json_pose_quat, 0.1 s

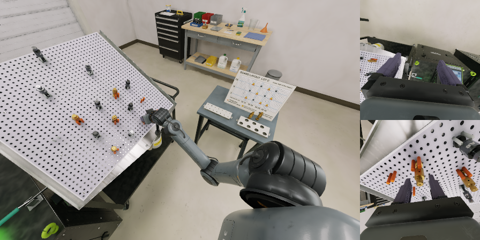R 615 -362 1034, 75 -15 -64, 33 93 17, 45. L 383 261 1338, 0 0 -100, 0 100 0, 94. Base. Head -60 52. Camera 198 -65 1611, 31 -53 -79, -86 -51 0
{"right": {"position": [0.615, -0.362, 1.034], "rotation": [0.424, 0.190, 0.885, 0.008], "gripper": 0.045}, "left": {"position": [0.383, 0.261, 1.338], "rotation": [0.000, 0.000, 1.000, 0.000], "gripper": 0.094}, "base": [0.000, 0.000, 0.000], "head": [-1.040, 0.912]}

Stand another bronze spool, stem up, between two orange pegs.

{"right": {"position": [0.596, -0.372, 1.056], "rotation": [0.421, 0.197, 0.885, 0.005]}, "head": [-1.038, 0.912]}
